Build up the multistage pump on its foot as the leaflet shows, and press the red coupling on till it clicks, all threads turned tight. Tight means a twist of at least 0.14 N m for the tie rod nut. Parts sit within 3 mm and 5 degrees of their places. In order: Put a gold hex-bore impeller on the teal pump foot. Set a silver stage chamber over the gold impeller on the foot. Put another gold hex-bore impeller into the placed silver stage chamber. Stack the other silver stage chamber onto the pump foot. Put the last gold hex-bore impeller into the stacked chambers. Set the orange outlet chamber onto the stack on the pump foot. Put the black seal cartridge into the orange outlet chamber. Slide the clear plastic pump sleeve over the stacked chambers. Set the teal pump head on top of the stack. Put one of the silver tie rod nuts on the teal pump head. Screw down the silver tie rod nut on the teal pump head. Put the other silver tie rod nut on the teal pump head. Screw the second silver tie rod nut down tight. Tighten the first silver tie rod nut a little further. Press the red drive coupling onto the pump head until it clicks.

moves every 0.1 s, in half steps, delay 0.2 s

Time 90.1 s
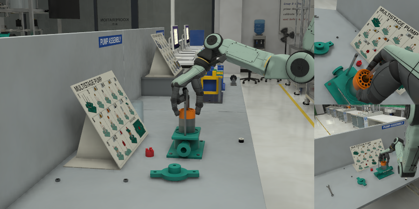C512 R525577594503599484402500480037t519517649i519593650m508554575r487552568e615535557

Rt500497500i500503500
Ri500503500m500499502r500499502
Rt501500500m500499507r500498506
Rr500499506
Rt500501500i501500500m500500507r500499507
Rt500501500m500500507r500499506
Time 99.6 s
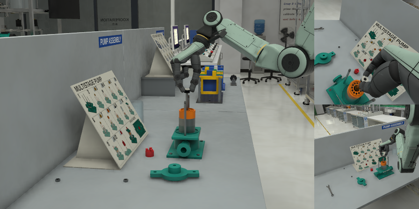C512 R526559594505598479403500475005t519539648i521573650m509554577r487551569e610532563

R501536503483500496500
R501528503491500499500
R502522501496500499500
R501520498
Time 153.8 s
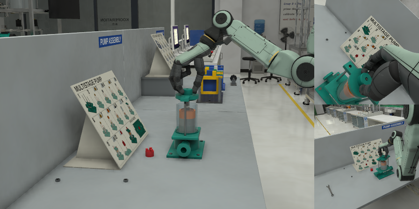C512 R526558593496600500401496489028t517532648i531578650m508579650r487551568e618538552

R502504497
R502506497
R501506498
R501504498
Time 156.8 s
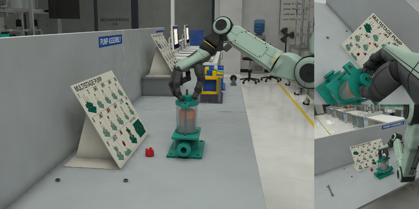C512 R526563593496600500401496489034t516529648i532581650m508583650r487551568e619538550

Rm500501500r500499507
Rt501500500r500499506
Rr500499504
hold
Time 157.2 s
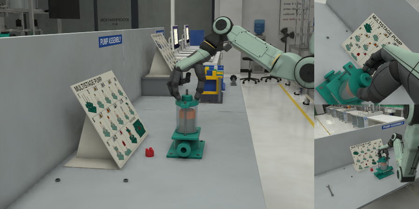C512 R526563593496600500401496489049t519522649i531590650m508590650r487549576e619538550

Rr500500501
Rr500500501
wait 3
R500502500
hold
hold
R500488500
R500474500
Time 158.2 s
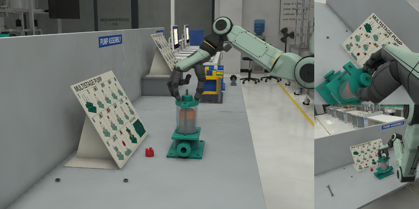C512 R526563593496600500401496489048t519522649i531590650m508590650r487549580e619538550

R500466500
R500468500
R500482500
R500494500
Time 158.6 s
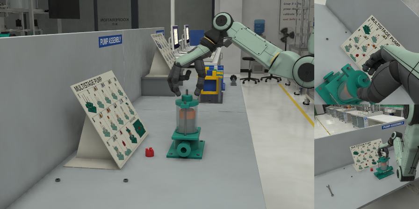C512 R526557593496600500401496489048t519522649i531590650m508590650r487549580e617538552

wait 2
Rt500499500i500502500m500499500
Rt500492502i498510502m499489496
Rt500479502i495522502m499470475
Rt500471499i492527499m500465452
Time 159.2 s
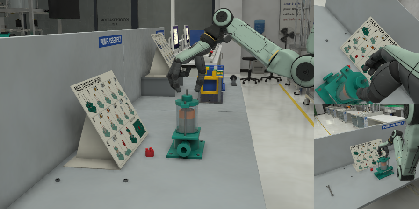C512 R526556593496600500401496489049t519522649i531591650m508589649r487549580e617538552

Rt500474497i493523496m501477453
Ri494513496m501493472
Rm501500487
hold
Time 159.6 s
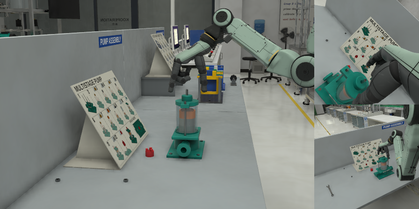C512 R526556593496600500401496489074t519493649i523620650m507552603r487549580e617538552

Rm500500496
hold
Rt500507501i500491502m500500499
Rt500511501i500488502
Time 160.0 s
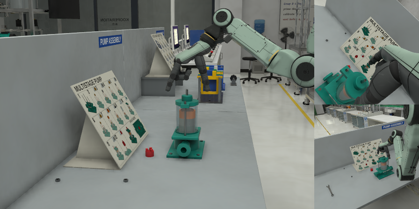C512 R526556593496600500401496489083t519487647i520625648m508552590r487549580e617538552

Rt500512501i500486501
Rt500511500i500489500
Rt500511500i500490500
Rt500510499i500490495
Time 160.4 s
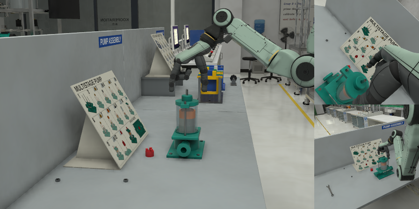C512 R526556593496600500401496489060t519501649i520609650m508552589r487549580e617538552

Rt500510495i500489490
Rt501510488i501490485
Rt502511483i502491486
Rt502508485i502492491
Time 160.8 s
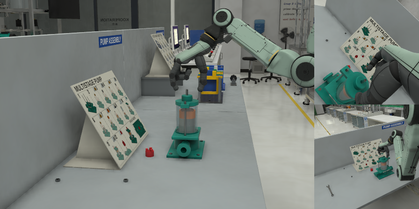C512 R526556593496600500401496489038t520515643i520594639m508552589r487549580e617538552

Rt501508492i501491496
Rt501508497i501494499
Rt501509499i501495500
Rt500507500i500495500
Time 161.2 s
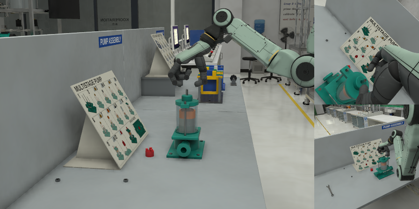C512 R526556593496600500401496489024t522525629i522584631m508552589r487549580e617538552

Rt500502500
Ri500497500
Rt500501500
Rt500503500
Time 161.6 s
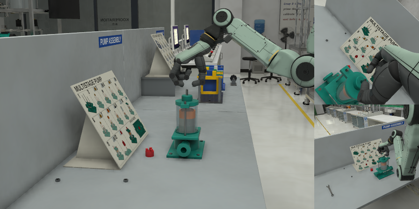C512 R526556593496600500401496489014t522532629i523578631m508552589r487549580e617538552

Rt500503499i500496499m500500499r500500499
Rt500500499i500500499m500500501r500499500
Rt500501500i500501500m500500501r500499500
hold
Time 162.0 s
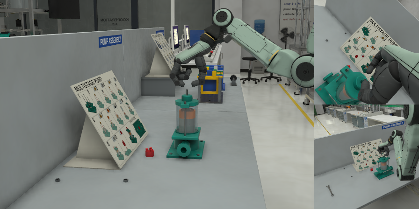C512 R526556593496600500401496489010t522535628i524576630m508552589r487549579e617538552

hold
Rr500501500
hold
hold
hold
R500498500
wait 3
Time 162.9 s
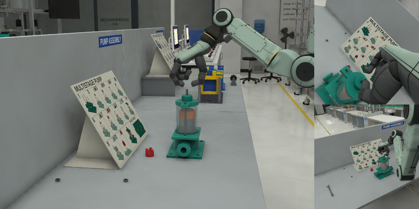C512 R526556593496600500401496489011t522535629i523578630m508552590r487549580e617538552

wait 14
R500498500
R496494495
R488486482500502500500
R473490465500504500500
R458510444501508498500
R449532428501508498500
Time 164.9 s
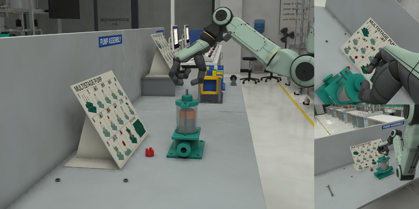C512 R525554591496600500401496489011t522535629i523578630m508552590r487549580e616537552

R445546423500508500500
R444550425500510500500
R447552427500510500500
R447554427500510500500
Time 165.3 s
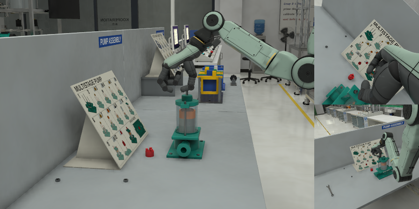C512 R514560577498600500400498495011t522535629i523578630m508552590r487549580e615538546

R447556427500510500500
R446554426499510502500
R446554426499508502500
R446554426500508500500
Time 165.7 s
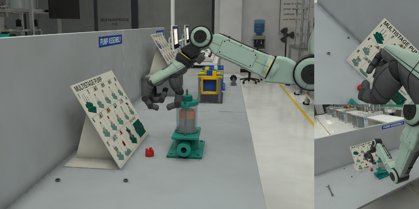C512 R502571561499600501400499503011t522535629i523578630m508552590r487549580e612538541

R447554427500510500500
R446556429499510502500
R448558430499508502500
R451560432499508502500
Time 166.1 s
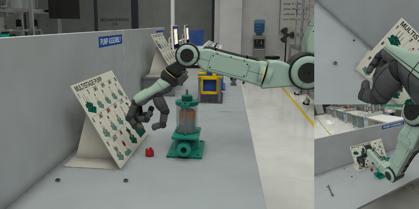C512 R490583545501600500400501510011t522535629i523578630m508552590r487549580e605536537

R456562440499508502500
R466562454500506500500
R481554474
R494540491
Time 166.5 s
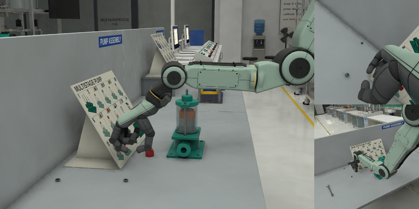C512 R479598529501600499401502516011t522535629i523578630m508552590r487549580e593530531

R500520500
R502504501
hold
hold
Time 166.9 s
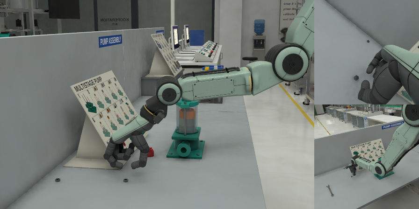C512 R477605527502600500401502517011t522535629i523578630m508552590r487549580e591529530

R495516492501502503500
R492530483
R492528483
R494522487
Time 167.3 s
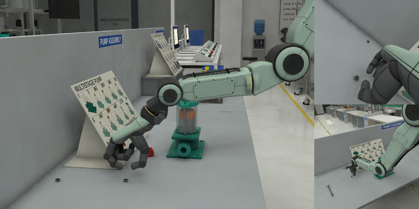C512 R477608525500600500402500518011t522535629i523578630m508552590r487549580e590528529

R498520492
R499518497501500503500
hold
hold
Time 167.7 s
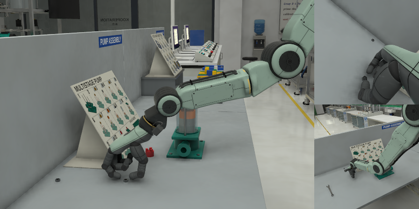C512 R475613523500600500402500518011t522535629i523578630m508552590r487549580e587527528

R500500500
hold
hold
hold
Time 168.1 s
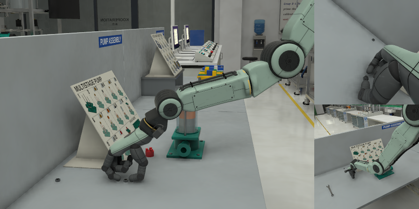C512 R475614523499600500402499518011t522535629i523578630m508552590r487549580e587527528

R500500500
R500502500
Rt500501500i500498500
Rt500504500i501495500
hold
Rt500503500i501495500
Rt500502500i500496501
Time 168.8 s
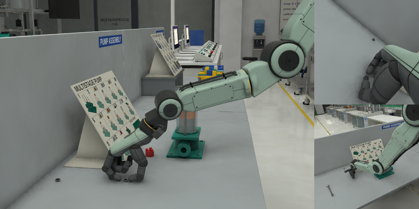C512 R475614523499600500402499518007t522537629i524574630m508552590r487549580e587527528

Ri500496501
Rt500502500i500495500
Rt500503500i501495500
R501504498t500500499i500499499
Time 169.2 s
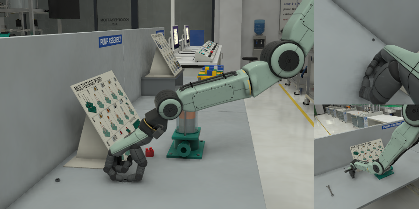C512 R475614523499600500402499518002t523540629i524569631m508552590r487549580e587527528

Rt500503498i500498498m500500497r500500498
Rm500499496r500500496
R500502500t500504499i500497499
Rm500500496r500500496
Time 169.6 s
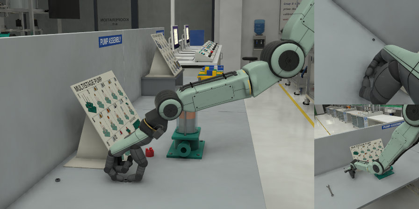C512 R475614523499600500402499518001t522540628i525568630m508552588r487549578e587527528

Rm500500496r500500497
Rm500500496r500500497
R500498500m500500497r500501497
R500490500
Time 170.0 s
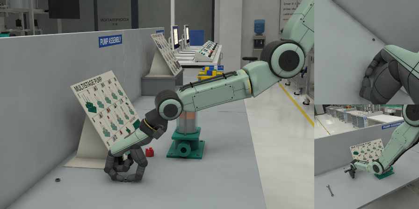C512 R475614523499600500402499518000t522541628i525568630m508552583r487549574e587527528

R500480500t501504499i501496499m500501498r500501498
R500464500
R502448504500498500500t501505498i501495498m500501497r500501498
R511438517501496498500
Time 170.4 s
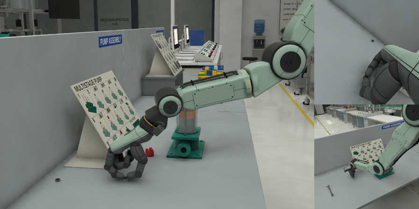C512 R475611523499600500402499518000t522541629i525568631m508552580r487550571e588528528

R522432531501492498500m500501497r500501498
R537434550498486499500
R547436567498484499500
R553440573499484497500
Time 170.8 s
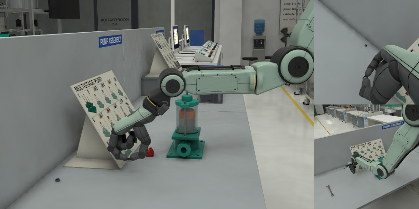C512 R479597528499600501401499513000t522541629i525568631m508554577r487551569e595531530

R553444573499482497500
R553446573501482498500
R552446574501482498500
R553446576499482497500
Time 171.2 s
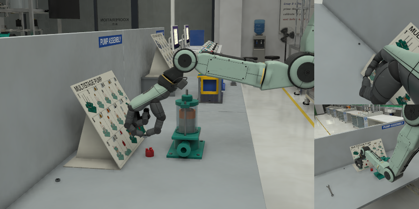C512 R491584543499600500400499500000t522541629i525568631m508554576r487551568e605536536

R553446576499482497500
R554446574499482497500
R553446576499482497500
R553448576499480497500
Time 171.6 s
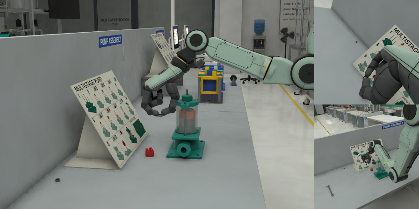C512 R502572559499600500401499487000t522541629i525568631m508554576r487551568e611537542

R553452576499480497500
R553460576499482497500
R549472571499484497500
R533500548499488497500
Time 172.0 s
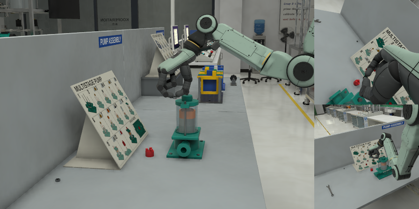C512 R516559577499600500404499471000t522541629i525568631m508554576r487551568e612536550

R515524524
R505522508
R502508501501500498500
hold
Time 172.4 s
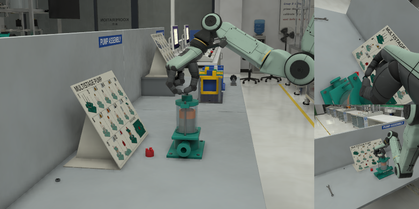C512 R521561584500600499406500466000t522541629i525568631m508554576r487551568e612536553

hold
R503506488
R508512477503500499500
R508514477
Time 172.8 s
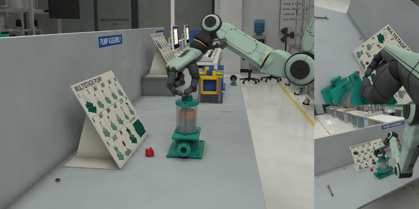C512 R521562583500600500406500466000t522541629i525568631m508554576r487551568e613536552

R504510486
R502514494
R501514498
R500508500
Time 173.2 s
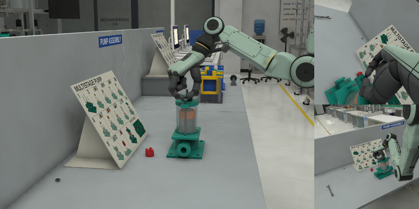C512 R522565580500600501406501466000t522541629i525568631m508554576r487551568e615537550

R500504500
hold
hold
hold
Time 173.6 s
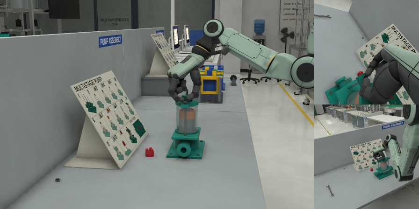C512 R522566580501600501406501466000t522542629i525568631m508554576r487551568e616538549

hold
R500502500
R500504500
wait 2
Rt500502499i500499499m500500501r500500501
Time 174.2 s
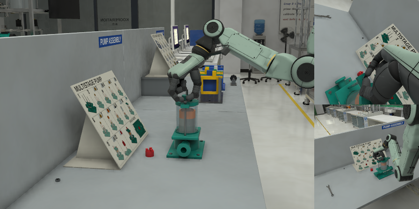C512 R522566580500600501406501466000t522542629i525568631m508554576r487551568e616538549

Rt500497500i500504500m500500503r500499502
Rt499496500i502505500m500500504r500499503
Rt495497500i505503500r500499503
R500500500t491500500i508499500m500500502r500500503
Rt490503500i508496500m500500502
Rt494504500i506495500r500500502
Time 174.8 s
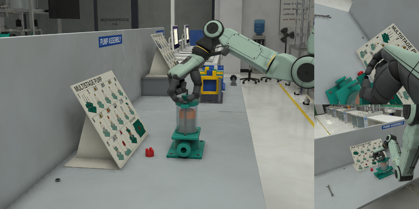C512 R522567580501600501406501466005t521538628i527572631m508554580r487550571e616538549

Rt499506500i501495500m500500502
Rt504507499i497493499
Rt505508499i495493498r500500501
Rt505505499m500500501
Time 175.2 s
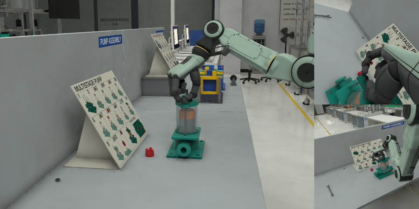C512 R522567580500600501406501466000t512544628i535566631m508554583r487550574e616538549

Rt506504498i496495497
Ri496495497
Rt507504498i496496497r500500501
Rt507505497i496496496m500500501
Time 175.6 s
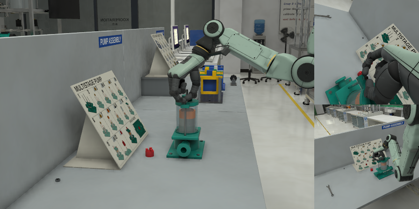C512 R522567580500600501406501466000t514544629i532566632m508554584r487550575e616538549

Rt507505497i496495496
Rt506505497
Rt506505497i498495497
hold
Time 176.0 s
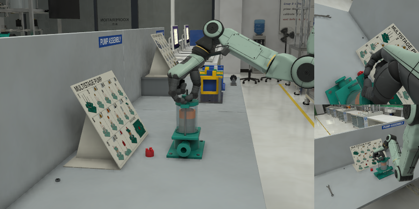C512 R522567580501600501406501466000t519543629i527568632m508554584r487550575e616538549

Rt502499500i499501500
Rt501496500i499504500
hold
Rt497497500i502503499
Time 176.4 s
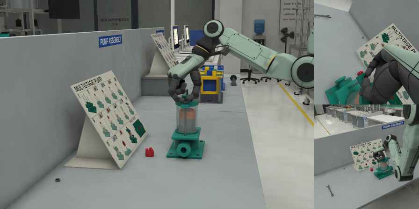C512 R522567580501600501406501466001t523541629i524569632m508554585r487550575e616538549

Rt492499500i507500499
Rt489503500i510497500
Rt491504500i509496500
Rt496505500i504495500
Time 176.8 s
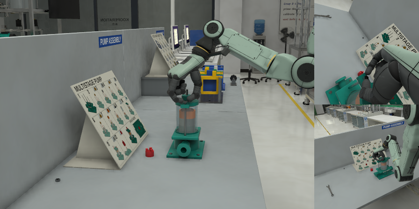C512 R522567580501600501406501466005t518538629i529572631m508554585r487550575e616538549

Rt502506499i499494499
Rt505508499i495492498
Rt506506499
hold
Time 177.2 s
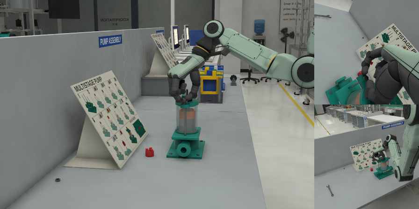C512 R522567580500600501406501466000t512544628i535566631m508554585r487550575e616538549

Rt506504498i497496497
Rt506504498i496496497
Rt507504497i496496497
Rt507504497i496496497
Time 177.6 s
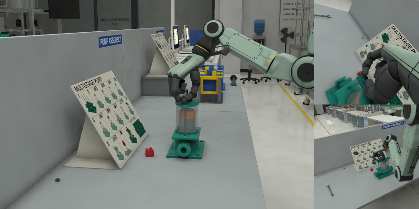C512 R522567580500600501406501466000t514544630i533566632m508554585r487550575e616538549

Rt507505497i496495497
Rt506505497i496495497
Rt505505498i498495497
Rt503500500i499500499
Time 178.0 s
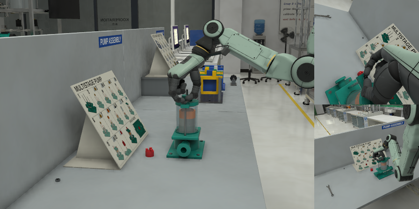C512 R522567580500600501406501466000t520542629i527568632m508554585r487550575e616538549

Rt502497499i500503499
Rt501496499i499505499
Rt499496500i501504500
Rt494498500i505501500
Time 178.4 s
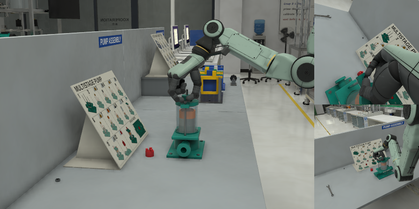C512 R522567580501600501406501466001t523541629i525569631m508554585r487550575e616538549

Rt490502500i509498500
Rt489504500i509495500
R500500500t494505500i506495500
Rt499506500i500494499
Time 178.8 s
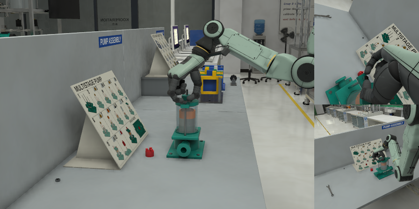C512 R522567580501600501406501466005t518538628i530572631m508554585r487550575e616538549

Rt504507499i496493498
Rt505507499i495493498
Rt506504499i497496499
Ri497496498
